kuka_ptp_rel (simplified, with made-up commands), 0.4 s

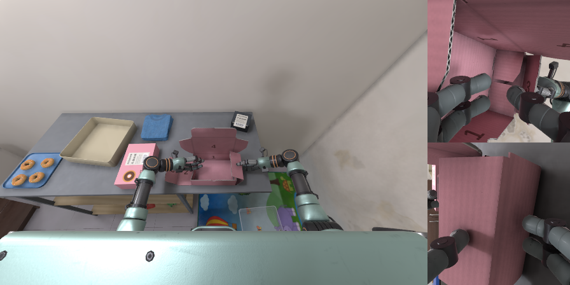R joints 5 16 76 77 -84 72, 454 -143 71, 9 86 -49, 17 -50 -85, 50, tips 0 -37 145, 12 30 146, -12 30 146. L joints -3 6 89 72 -72 93, 460 77 95, 28 -87 -40, 11 -38 92, 14, tips 0 16 146, 12 -15 147, -12 -15 146. Torso joints 786. Base. Head 0 55. Camera 117 12 761, 58 -1 -82, 0 -100 1

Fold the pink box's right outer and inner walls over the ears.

R: PTP_REL {A1 -5.81, A2 -5.27, A3 16.34, A4 -19.12, A5 4.38, A6 7.57}
R: GRIP(33.3)
R: SET_thumb({thumb_x 0.0, thumb_y 3.3, thumb_z 1.3})
R: SET_index({index_x 0.0, index_y 3.0, index_z 1.4})
R: SET_middle({middle_x 0.0, middle_y 3.1, middle_z 1.4})
L: GRIP(26.6)
